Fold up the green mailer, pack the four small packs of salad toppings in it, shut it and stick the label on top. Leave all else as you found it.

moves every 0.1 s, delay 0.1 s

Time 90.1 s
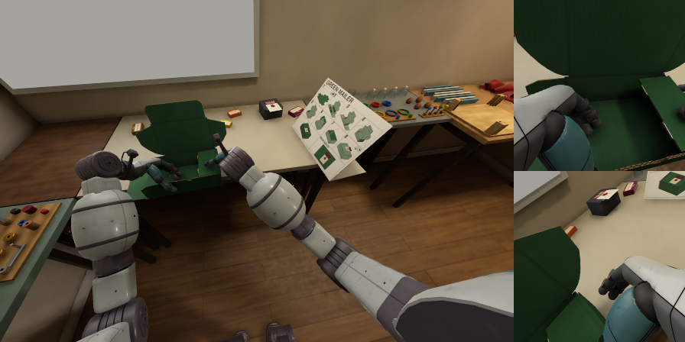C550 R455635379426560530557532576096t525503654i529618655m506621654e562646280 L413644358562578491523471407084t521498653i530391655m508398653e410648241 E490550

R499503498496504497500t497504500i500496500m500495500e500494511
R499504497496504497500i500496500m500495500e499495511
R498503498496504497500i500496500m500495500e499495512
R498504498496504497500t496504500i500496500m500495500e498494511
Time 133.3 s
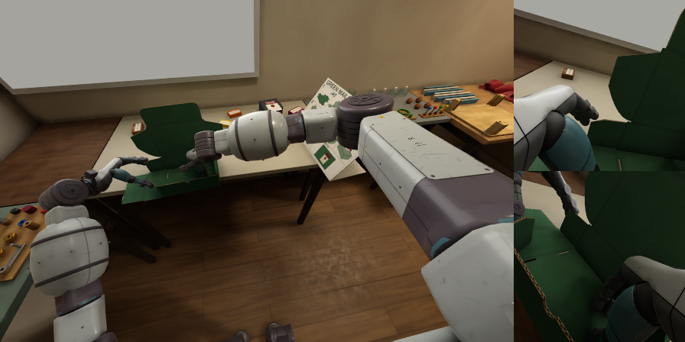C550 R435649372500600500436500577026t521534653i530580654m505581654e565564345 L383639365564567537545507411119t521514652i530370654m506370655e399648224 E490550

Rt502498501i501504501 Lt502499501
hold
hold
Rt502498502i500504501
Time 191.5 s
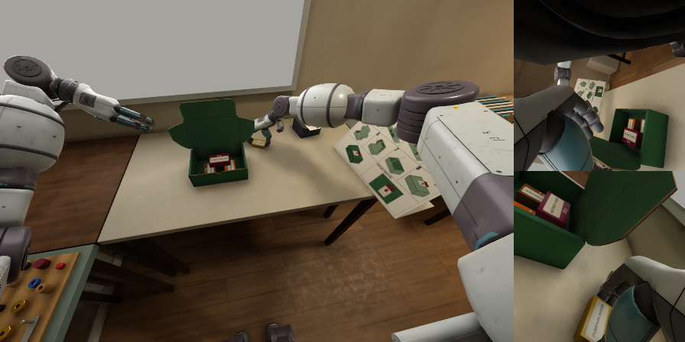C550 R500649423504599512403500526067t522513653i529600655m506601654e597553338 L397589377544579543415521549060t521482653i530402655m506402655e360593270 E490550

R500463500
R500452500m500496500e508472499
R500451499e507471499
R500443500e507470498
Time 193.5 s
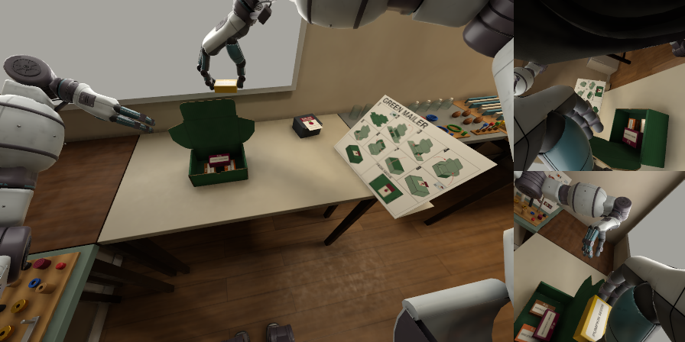C550 R470559387500599513400501497066t521514654i529600655m506600655e598507333 L397589377544579543415521549060t521482653i530402655m506402655e360593270 E490550

R465531457499490501500e485511509
R476548471500493501500e489518509
R487560484500496500500e492524509
R496567494499498501500e496530508
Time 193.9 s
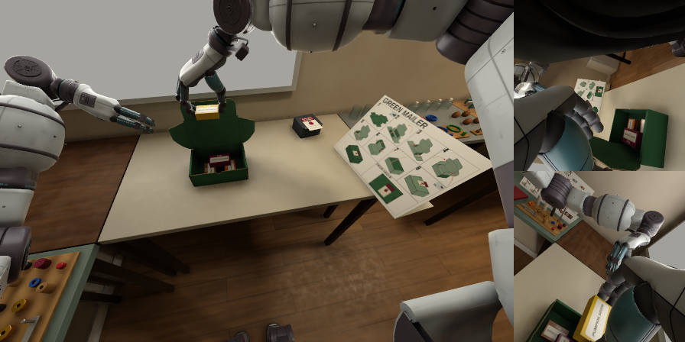C550 R458574371499599513401501485066t522514654i529600655m506600655e591510337 L397590377544579543415521549060t521482653i530402655m506402655e361593271 E490550

R499568499e497531507
R501567500e497532506
R501568499500500500500e495533506
R500567500e494533505
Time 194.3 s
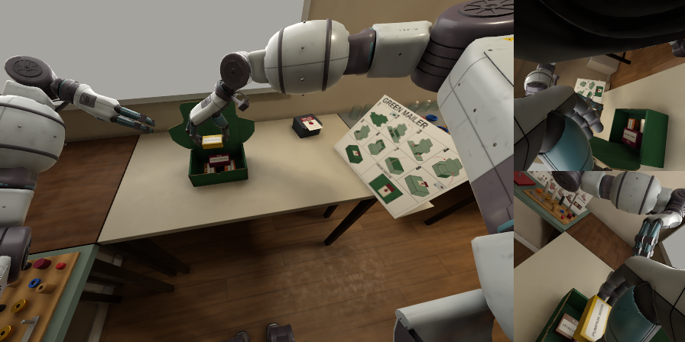C550 R457603370498599512401500483066t522514654i529600655m506600655e589523340 L397590377544579543415521549060t521482653i530402655m506402655e360593270 E490550

R500564500e493532505
R500541500
hold
hold
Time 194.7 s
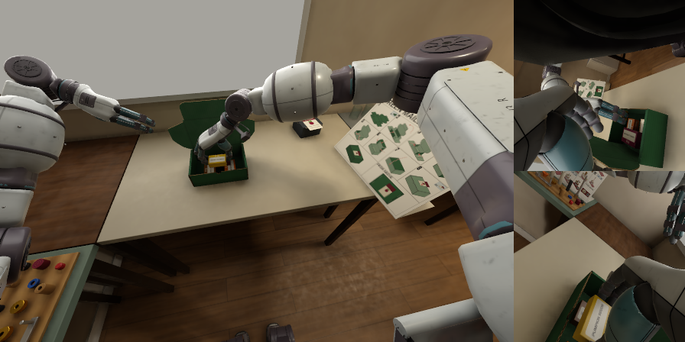C550 R457624370499599512401500483066t522514654i529600655m506600655e587535342 L397590377544579543415521549060t521482653i530402655m506402655e361593270 E490550

R501499499
hold
hold
hold
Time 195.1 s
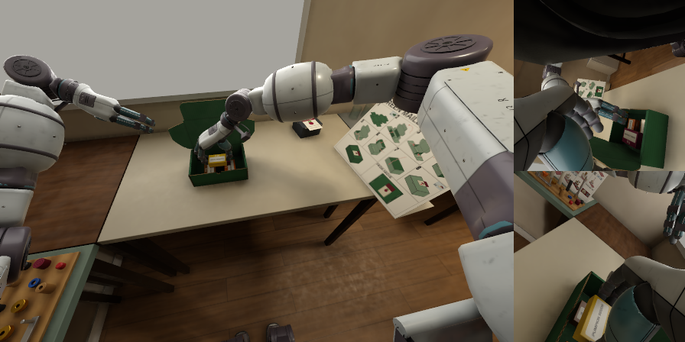C550 R457624370498599512401500483066t522514654i529600655m506600655e587536342 L397589377544579543415521549060t521482653i530402655m506402655e360593271 E490550

R500500501
hold
hold
hold
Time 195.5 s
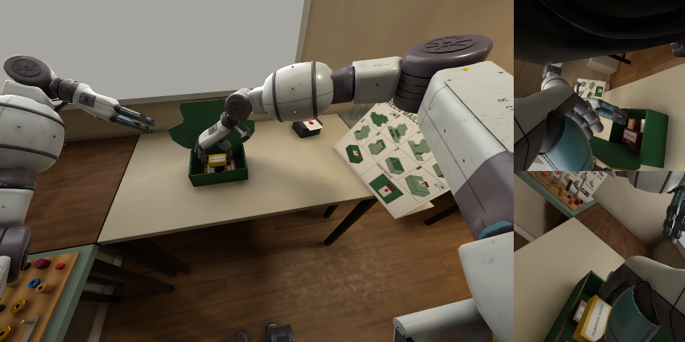C550 R457624370498599512401500483066t522514654i529600655m506600655e587536342 L397589377544579543415521549060t521482653i530402655m506402655e360593270 E490550

hold
R500516501
R500531502500499500500e495517501
R501537501e494519502
R500530501
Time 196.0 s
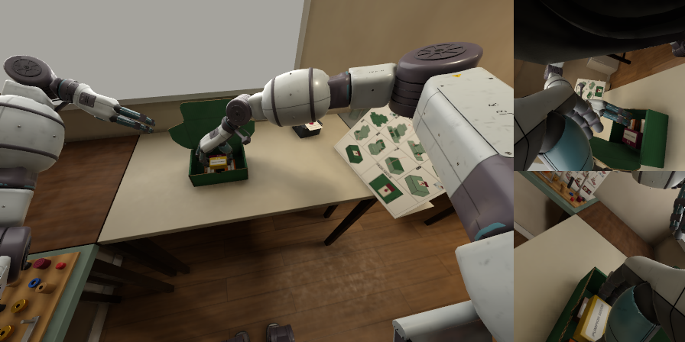C550 R457631371498599512401500483066t522514654i529600655m506600655e586540343 L397590377544579543415521549060t521482653i530402655m506402655e360593271 E490550

R500525499
R500515500
R500506500
hold
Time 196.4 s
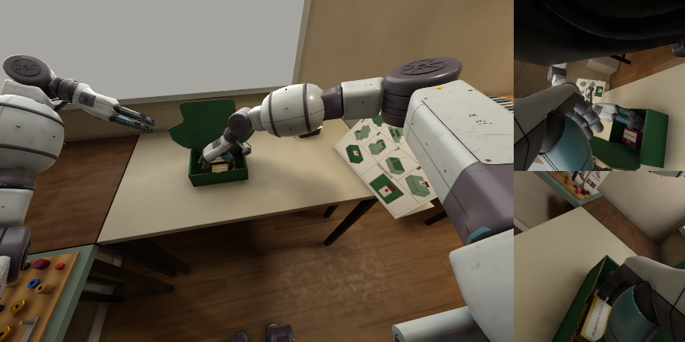C550 R457641371498599512402500482066t522514654i529600655m506600655e584545342 L397589377544579543415521549060t521482653i530402655m506402655e360593270 E490550

R500501500
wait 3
Rt500504500i500498500m500499500
Rt501500500i500499500m500499500
Rt500499500i500501500m500501500
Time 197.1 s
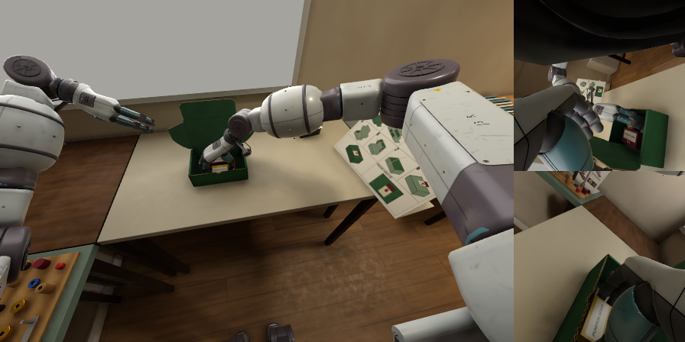C550 R457641371498599512402500482066t522514654i529600655m506600655e584546343 L397589377544579543415521549060t521482653i530402655m506402655e360593270 E490550

hold
Rt500499500i500501500m500501500
Rt500499500i500502500m500502500
Rt500495500i500506500m500505500
Ri500506500m500506500
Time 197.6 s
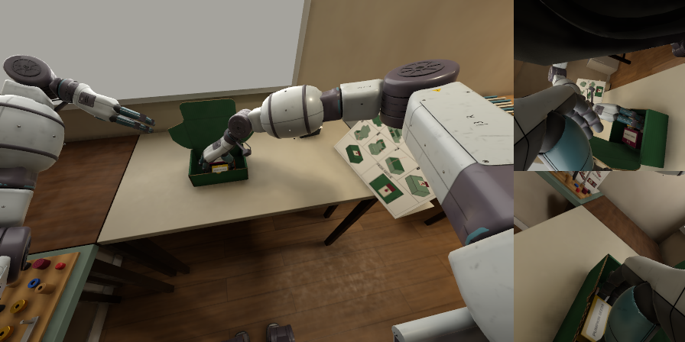C550 R457642371498599512402500482070t522512654i530602655m506602655e584546343 L397589377544579543415521549060t521482653i530402655m506402655e360593270 E490550

Rt499497500m500505500
hold
R500493500
R499480500e502486500
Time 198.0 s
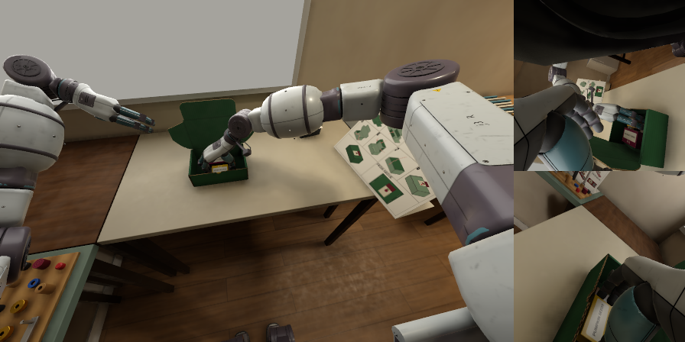C550 R457642371498599512402500482080t522507654i530608655m506608655e584546343 L397589377544579543415521549060t521482653i530402655m506402655e360593270 E490550

R498466500e503478499
R499458499e505476498
R500465499
R500483499
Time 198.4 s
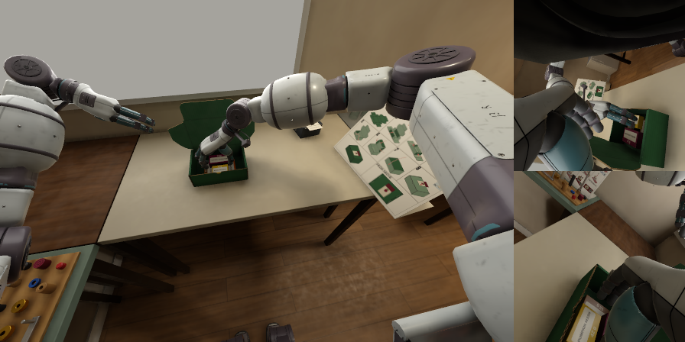C550 R457630371498599512402500483080t521507654i530608655m506608655e586539342 L397590378544579543415521549060t521482653i530402655m506402655e361593271 E490550

hold
hold
hold
Le495496498
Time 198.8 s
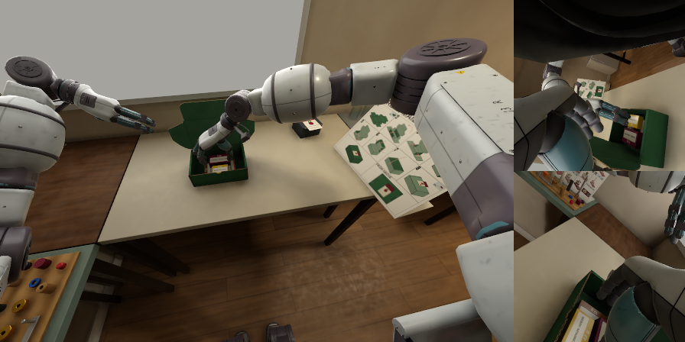C550 R457625371498599512402500482080t521507654i530608655m506608655e586537342 L397590377544579543415521549060t521482653i530402655m506402655e361593270 E490550

Le488487494
R500500500 Le483481491
Le482477491
Le483478491
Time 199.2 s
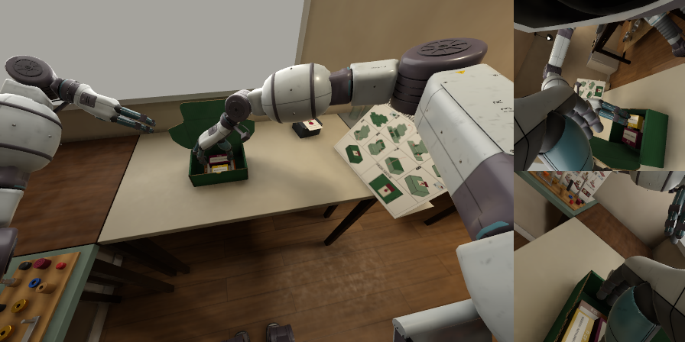C550 R457625371498599512402500482080t521507654i530608655m506608655e586537342 L397589378544579543415521549060t521482653i530402655m506402655e356588268 E490550

Le485478492
L500499500e486478493
Le489482495
hold
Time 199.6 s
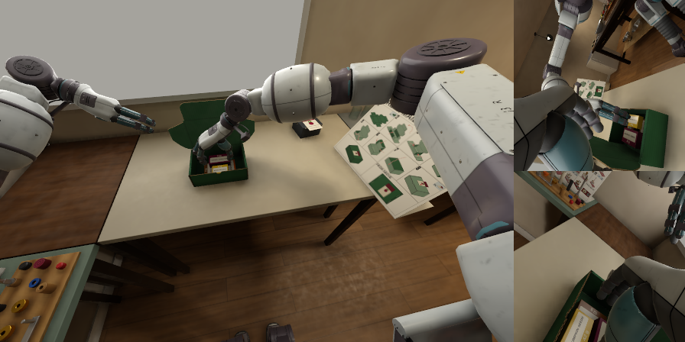C550 R457625371498599512402500482080t521507654i530608655m506608655e586537342 L397590377544579543415521549060t521482653i530402655m506402655e350579265 E490550

hold
L500500500
hold
hold
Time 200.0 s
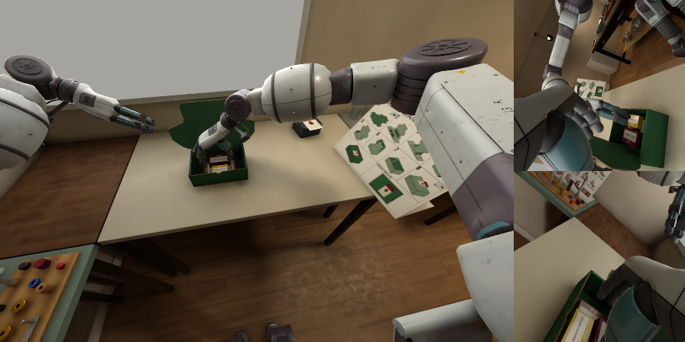C550 R457625371498599512402500482080t521507654i530608655m506608655e586537342 L397589377544579543415521549060t521482653i530402655m506402655e348577264 E490550

R521484505503495504500t500502500i500499500m500497500 L522501518
R543468509506490507500t500505500i500495500m500495500e552504481 L543505535
R556460513507487509500t500508500i500492500m500495500e560506475 L549514537500501501500
R556462514507486510500t500508500i500496500m500495500e556510473 L540522527
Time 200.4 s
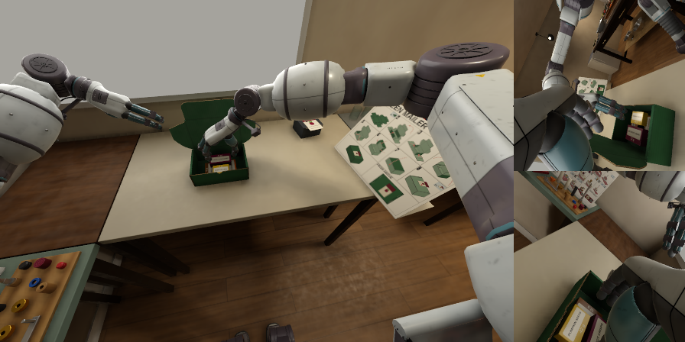C550 R465618373493598516403497475076t521509654i530606655m506605655e598538339 L406591384544579543415521549060t521482653i530402655m506402655e355578272 E490550

R552463516508485510500t500503500i500496500m500495500e551515472 L527529514
R547463521509484511500t500502500i500497500m500496500e541516475 L517529505
R542466531510482512500t500500499i500498500m500499500e526519482 L507518501
R537472542510480513500t500505499i500496499m500498499e511522491 L503507500
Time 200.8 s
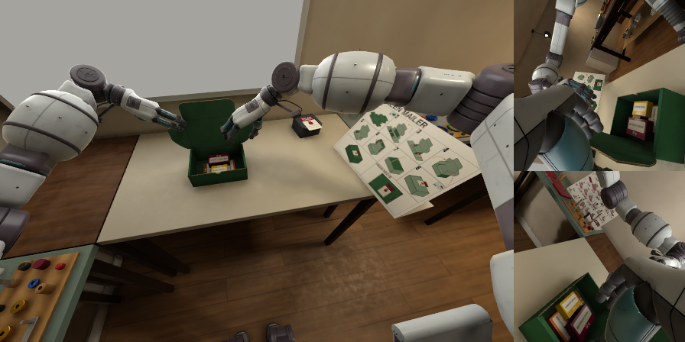C550 R485602380473593524412487454063t522516654i530599655m506599655e618543327 L418601392544579542415520549060t521482653i530402655m506402655e360583278 E490550

R527482552511479514500t500501500i500499500m500499500e491523504
R513494554510481514500e475523514
R493509539507488509500
R479521519504495503500
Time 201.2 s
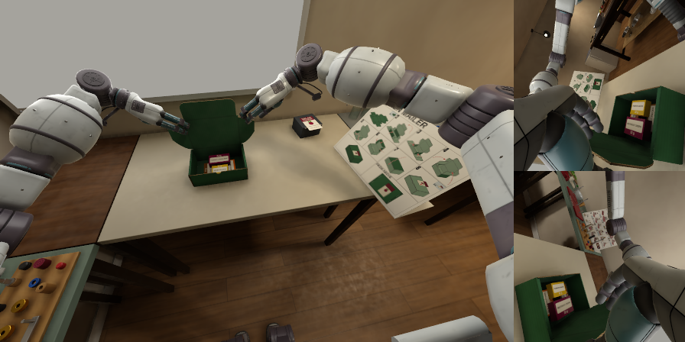C550 R495593400448581526433480429060t521518653i529598655m506598655e616552328 L419603392544579543415520549060t521482653i530402655m506402655e360584278 E490550

R476527504
R481524499
R491515498e494505502
R498506499500500500500e499499501
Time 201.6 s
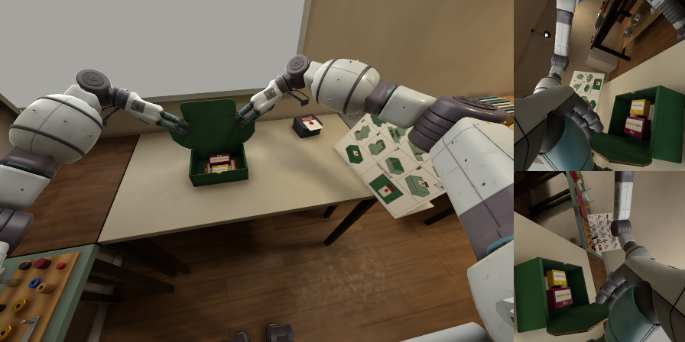C550 R488603404444579526437480425060t521517653i529598655m506598655e608559332 L419603392544579543415520549060t521482653i530402655m506402655e361584278 E490550

hold
hold
hold
hold
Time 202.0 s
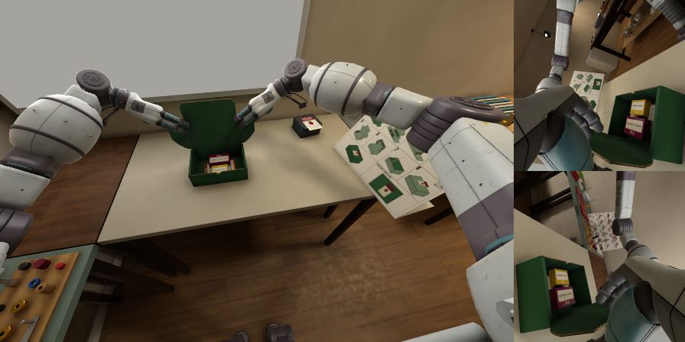C550 R487604404444579526437480425060t521517653i529598655m506598655e607559332 L419603392544579543415520549060t521482653i530402655m506402655e361584278 E490550

L501500500
R500500499 L501499500
hold
L500499500
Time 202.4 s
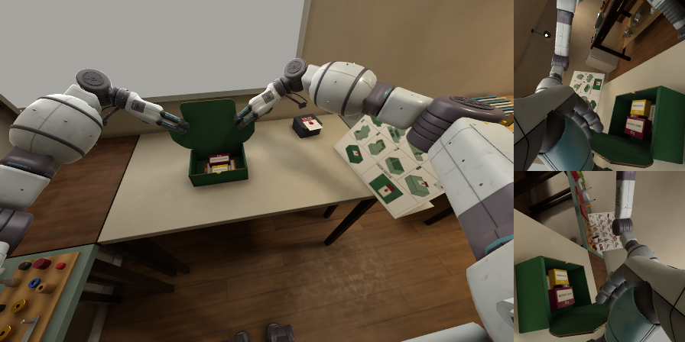C550 R487604404444579526437480425060t521517653i529598655m506598655e607559332 L419603392544579543415520549060t521482653i530402655m506402655e361584278 E490550

hold
hold
R497499497499512500500t500503500i500496500m500497500 L502500497499488500500t500496500i500504500m500504500
R494498494498523500500t500505500i500494500m500495500 L504500495498477500500t500493500i500507500m500507500e478505467
R496497491499523500500i500494500m500495500 L504499491499477500500t500490500i500510500m500510500e478503465
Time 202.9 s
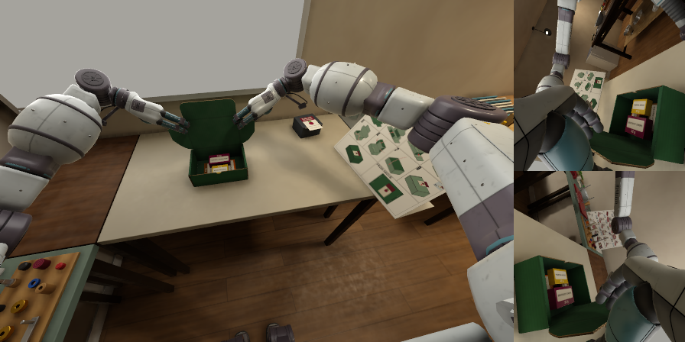C550 R486604403446579529432480429059t521518653i529597655m506597655e609558330 L419603391541580545412521544058t521481653i530403655m506403655e359584275 E490550

R499496491500519500500t500499500i500494500m500495500 L503497491501481500500t500499500i500511500m500502500e482501470
R499500492500517500500i500494500m500495500 L503499493501483499500t500503500i500511500m500498500e485501473
R499502493500517500500i500494500m500494500 L504503495500483499500
R498501493500518500500i500494500m500494500e513473494 L505501495501482500500i500507500
